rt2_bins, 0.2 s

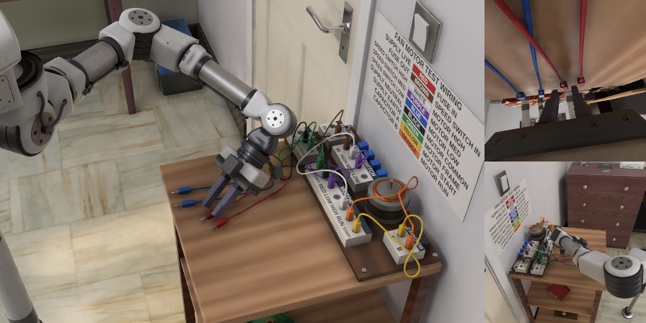R 536 -159 845, -76 -4 -65, 5 -100 0, 24. Base. Camera 80 -944 1802, 41 61 -68, 83 -56 -1

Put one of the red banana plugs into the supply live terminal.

0 127 128 122 128 128 128 198 128 128 128
